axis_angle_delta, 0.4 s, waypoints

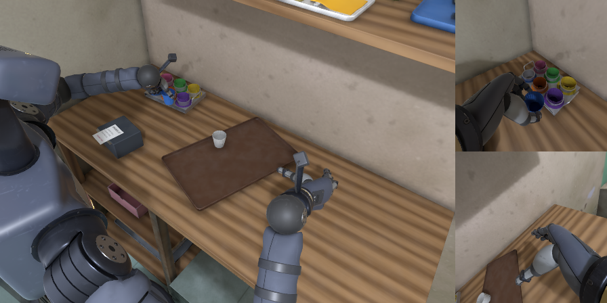R 575 -254 267, 45 76 -47, 81 -57 -14, 96, tips 15 -12 123, 21 106 124, 4 106 125, -13 107 122, -28 104 102. L 575 421 118, 48 -2 -88, -2 -100 1, 31, tips 15 -14 124, 15 -77 126, 6 -44 72, -10 -40 64, -21 -39 58. Base. Camera 92 -531 863, 45 53 -71, 78 -62 3

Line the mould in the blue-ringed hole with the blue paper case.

right position: 0.0 0.0 0.0
left position: 1.9 8.8 0.1; rotation: 0.00 0.00 1.00 25.1; gripper: 2.9; thumb: 0.0 -0.1 0.0; index: 0.0 0.2 0.0; middle: 0.0 0.0 0.1; ring: 0.0 0.0 0.1; little: -0.1 0.0 0.1
base: 0.0 0.0 0.0
